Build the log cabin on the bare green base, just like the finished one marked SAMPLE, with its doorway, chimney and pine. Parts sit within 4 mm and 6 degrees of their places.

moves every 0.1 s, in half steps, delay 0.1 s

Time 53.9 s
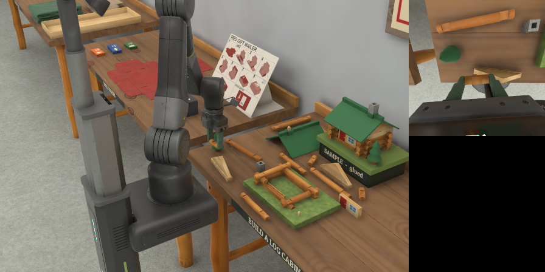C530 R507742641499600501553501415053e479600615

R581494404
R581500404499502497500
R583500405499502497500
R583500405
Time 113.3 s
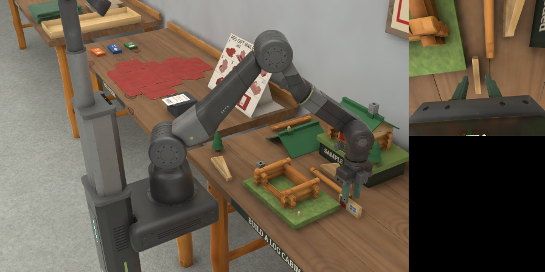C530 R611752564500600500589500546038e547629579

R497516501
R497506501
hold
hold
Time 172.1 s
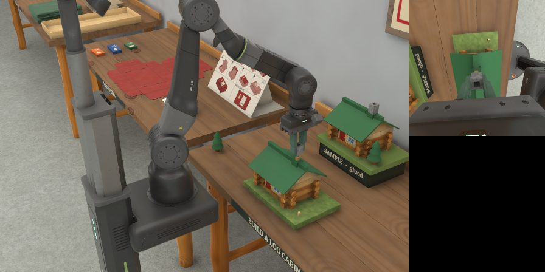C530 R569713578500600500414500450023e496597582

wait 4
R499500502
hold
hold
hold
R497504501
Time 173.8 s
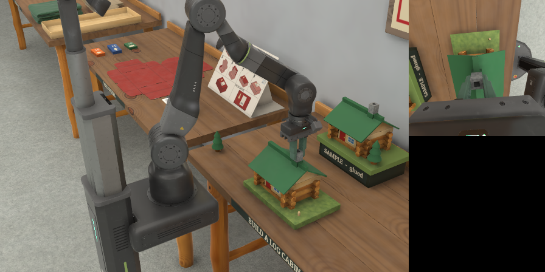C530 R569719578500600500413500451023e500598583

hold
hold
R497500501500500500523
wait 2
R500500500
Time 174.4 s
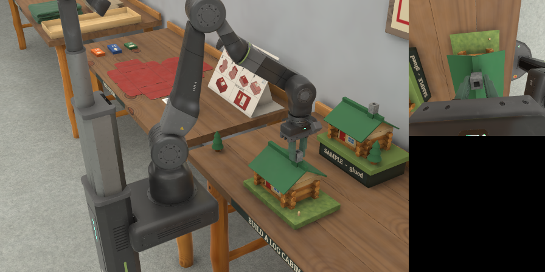C530 R569719578500600500413500451040e500598583

hold
hold
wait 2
R497492501500500500516
R497482501
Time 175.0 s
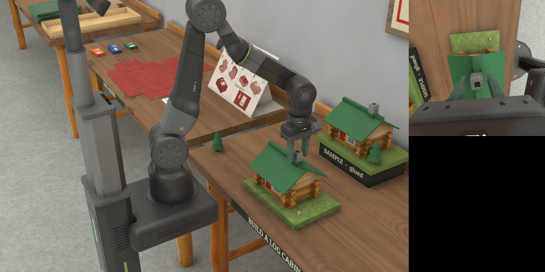C530 R569719578500600500413500451046e500598583

R498468499
R497460501
R490462511
R481470524
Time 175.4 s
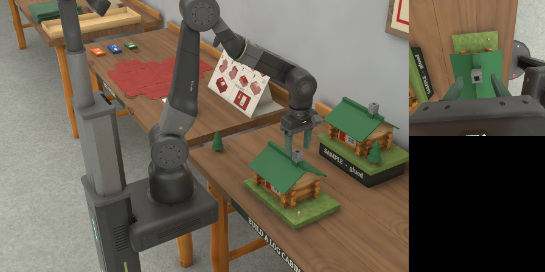C530 R569712579500600500413500451062e496597583

R467484544500498500500
R453494564
R439506583500496500500
R431514595
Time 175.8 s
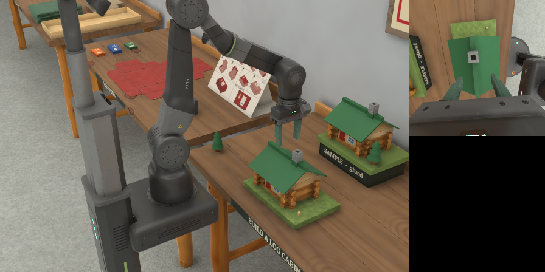C530 R561709590501600500414500450062e488595584

R429528599502496501500
R429540599502496501500
R428550600502496501500
R428554600502496501500
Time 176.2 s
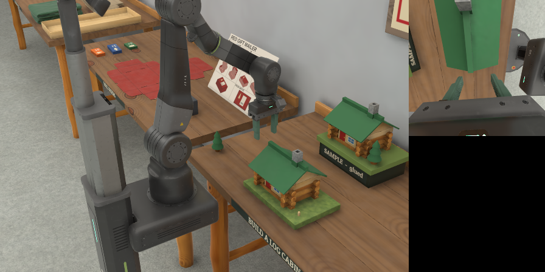C530 R545716612501600499415500447062e482594587

R428556600502496501500
R428556600502496501500
R428558600502496501500
R428556600502496501500
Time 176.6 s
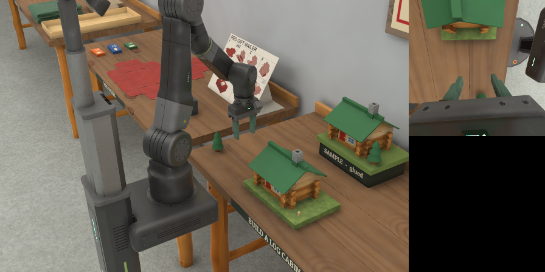C530 R529729634501600499417500444062e483596599

R429552599502496501500
R430546597502496501500
R438538585504496502500
R449528571504496502500
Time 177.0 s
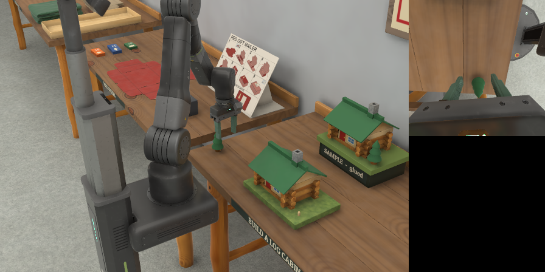C530 R514740655501600499419500442062e483602617

R467518548
R480512528
R491506513
hold
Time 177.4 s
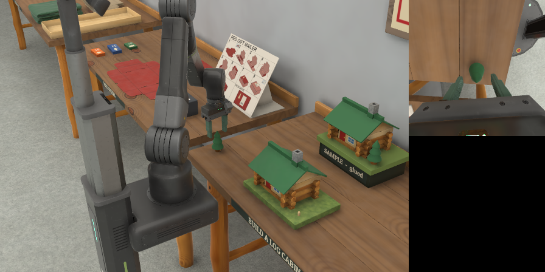C530 R507743664500600500419500441062e480605626

hold
hold
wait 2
R500498496
hold
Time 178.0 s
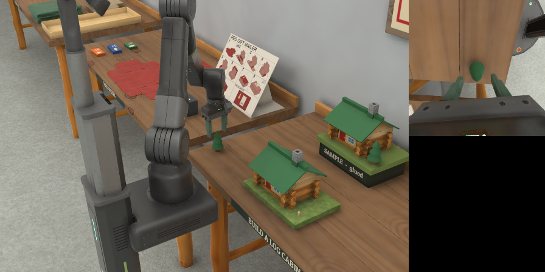C530 R507744665500600500419500441062e480605626

hold
hold
R502516496
R502532496
R501542498
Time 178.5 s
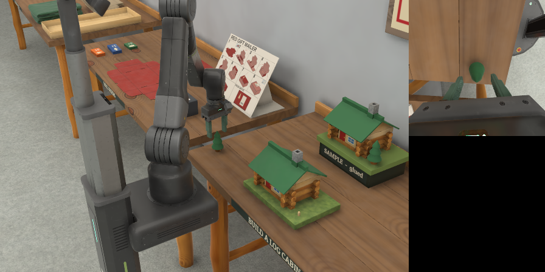C530 R507745665500600500419500441062e480606627

R500542500
R501532498
R499520497
R499508497
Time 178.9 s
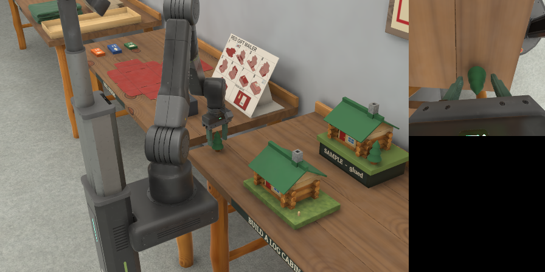C530 R507754665500600500419500441062e482611635

hold
hold
R501498498500500500460
R501500498500500500460
R501500498500500500460
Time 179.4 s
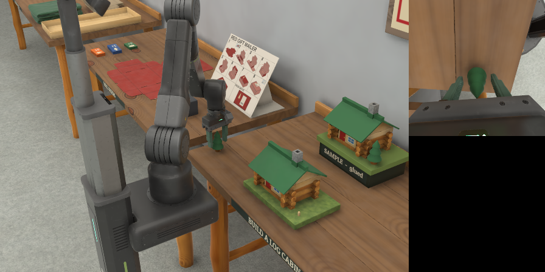C530 R507755665500600500419500441062e483612636

R499498497500500500460
R499498497500500500463
hold
R503494495
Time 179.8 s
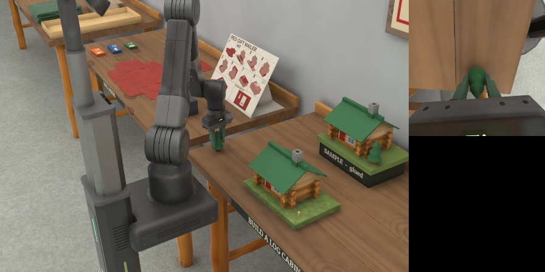C530 R507755665500600500419500441035e483612636

R504482487
R509464473
R513442455
R521428439500502500500
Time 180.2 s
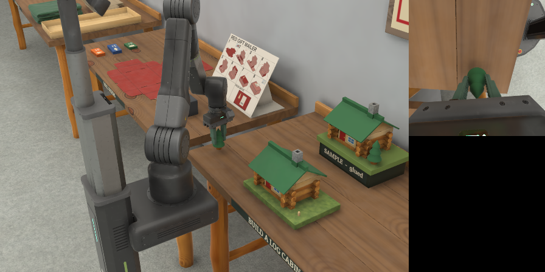C530 R509749661500600500419500441035e482609632

R529420423
R535418406500504500500
R543416390
R550424382498504499500
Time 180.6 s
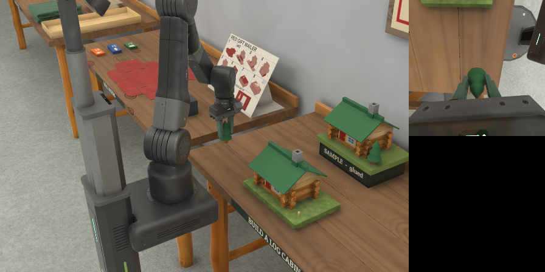C530 R516732643500600501418500443035e480598608

R553436379
R556456378496504498500
R560476380
R562490384497504501500
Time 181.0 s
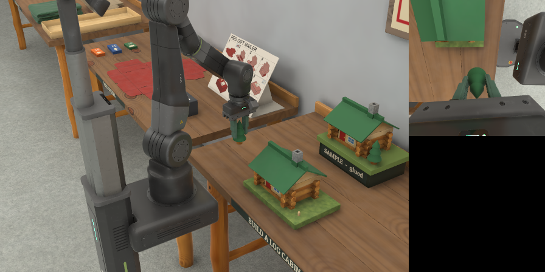C530 R527719616500600501417501445035e473593585

R564498384497504501500
R567500384496504498500
R568502384496504498500
R569500387
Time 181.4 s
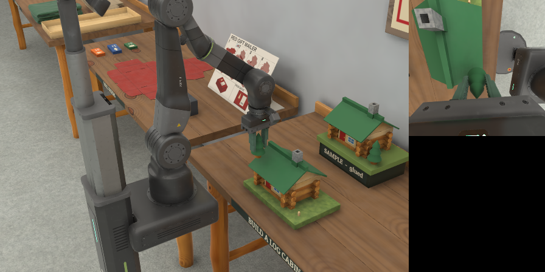C530 R541719591499600501415500447035e477593582

R571500388498502499500
R570500394498504499500
R566502403
R557504417496502498500
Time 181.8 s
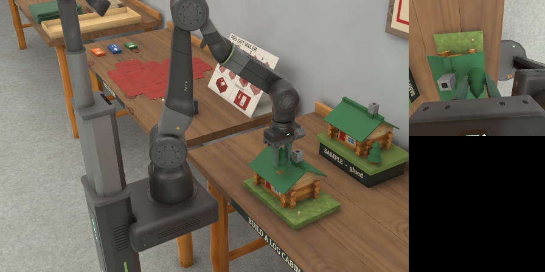C530 R556719568500600501414500449035e489595580

R547504432
R538516450497502501500
R527538464
R517558479
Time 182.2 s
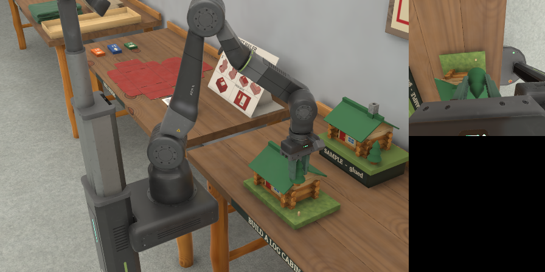C530 R565720555500600500413500451035e501599575

R506572492
R500572500
R497562501
R497546501
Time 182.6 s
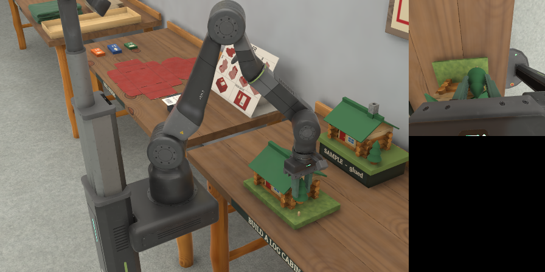C530 R568737552499600500413499451035e514604573

R499530502
R497516501
R497504501
hold
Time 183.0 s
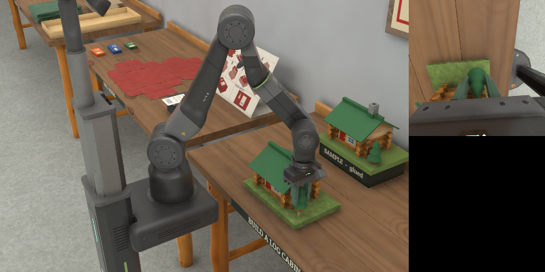C530 R568743552499600500413499451035e521607573

hold
hold
hold
R496498503
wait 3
R496504503501500498500
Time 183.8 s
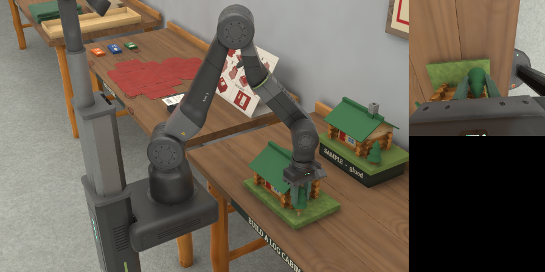C530 R568743552499600500413499451035e520607573

R496510503
R496514503
R497516501
R497516501
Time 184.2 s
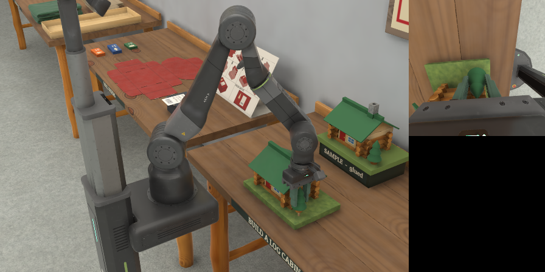C530 R567745553500600500413500451035e522608573

R498520499
R500524500
R500526500
hold
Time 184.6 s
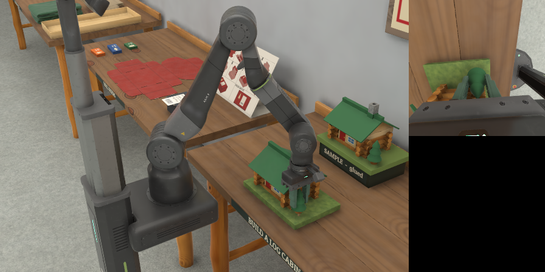C530 R567746553500600500413500451036e523609573

hold
hold
R500512500
R500500500
R498490499
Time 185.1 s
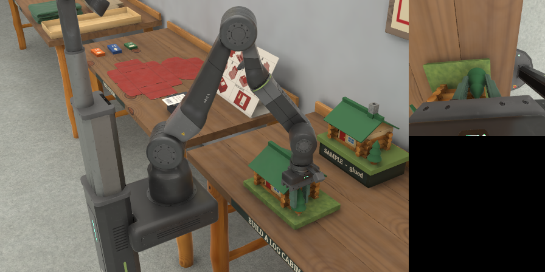C530 R567746553500600500413501451035e523609573

R498480499
R497482501
hold
hold
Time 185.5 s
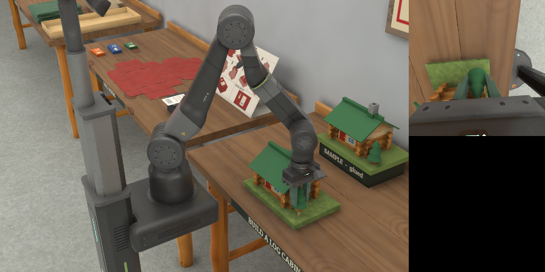C530 R567743553500600500413500451035e520607573

hold
R500506500505502503500
R501514498511502505500
R501518498
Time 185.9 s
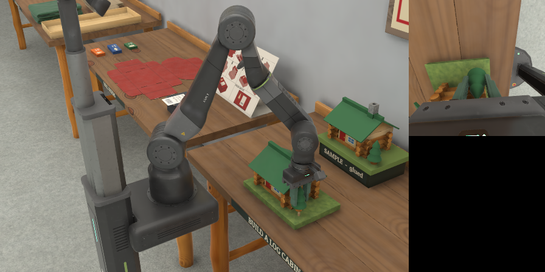C530 R567744553499600503413500451035e521608572

R500518500
R496518503
R496516503
R496512503
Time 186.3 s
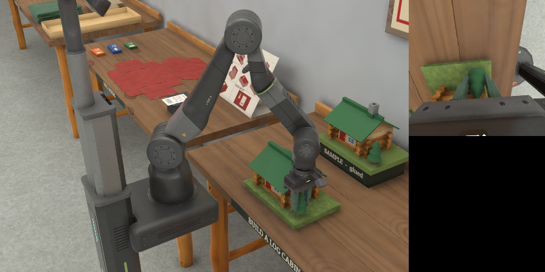C530 R568749552498600504413500451035e525610571

R496508503
hold
hold
R497504501502500501525
hold
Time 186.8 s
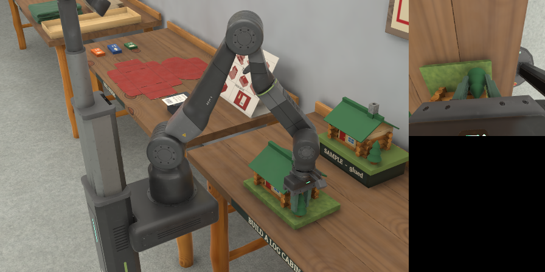C530 R568749552498600504413501451035e526611571

hold
hold
hold
hold
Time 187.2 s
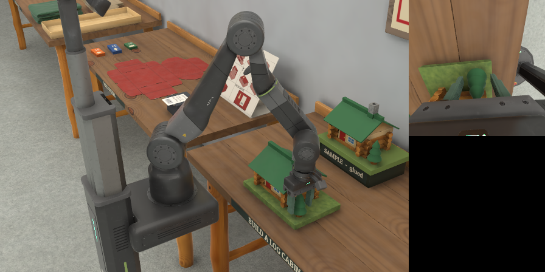C530 R568750552498600505413500451060e527612571

hold
hold
R499484502
R497464501
R497436501
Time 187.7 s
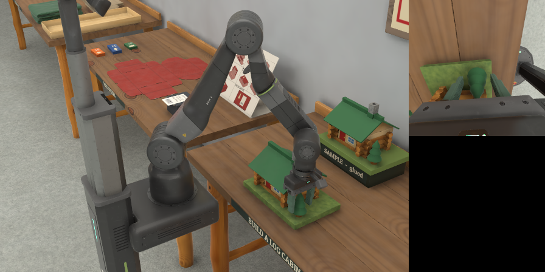C530 R568748552498600505413500451060e526611571

R497414501
R496404503
R493406505
R481424515
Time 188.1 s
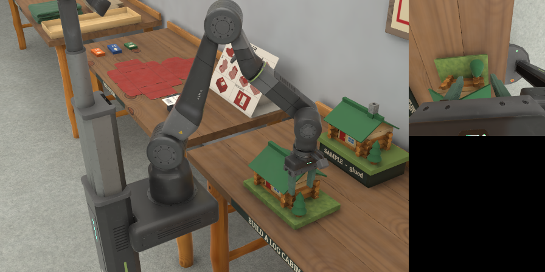C530 R567729553498600505413501451060e512603572

R465448530
R446474551
R430492568498500499500
R421498583
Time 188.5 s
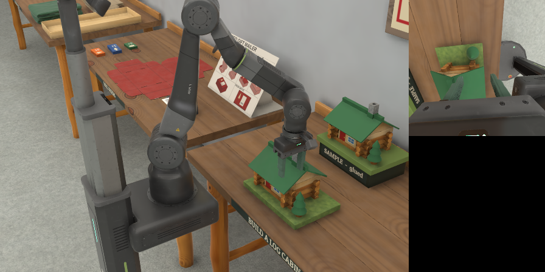C530 R558720561498600505413501451060e497597576

R416500592
R419500596500498500500
R423504600498498499500
R428512605
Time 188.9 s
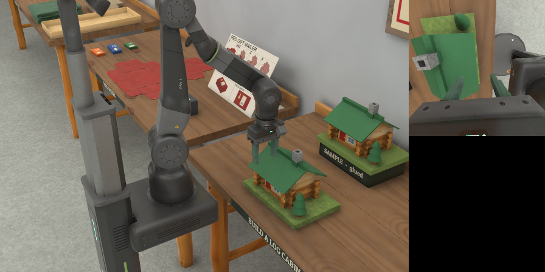C530 R543720579499600503413500451060e480594580

R431522607
R439536610500502500500
R444546613
R449552617
